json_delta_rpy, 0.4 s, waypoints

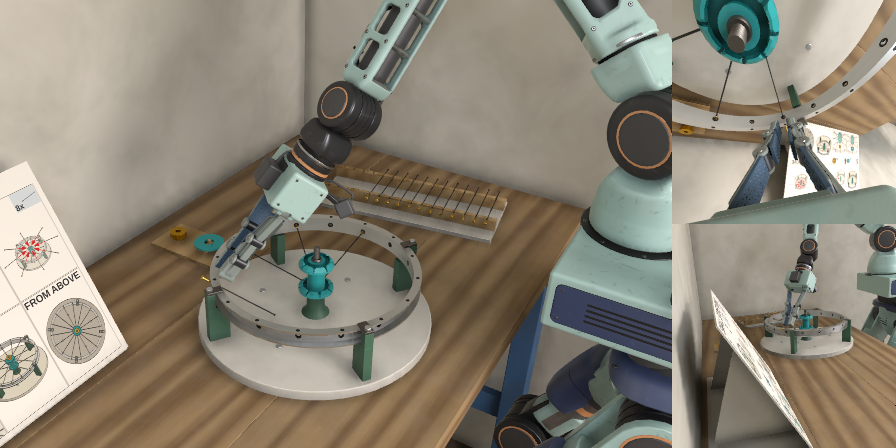R 531 236 122, 43 42 -80, -70 71 0, 13. Base. Camera -59 972 752, 42 -75 -51, -86 -51 3

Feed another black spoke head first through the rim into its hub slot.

{"arm": {"position": {"x": -11.8, "y": -11.5, "z": -41.8}, "rotation": {"roll": 1.1, "pitch": -0.4, "yaw": 0.5}}}
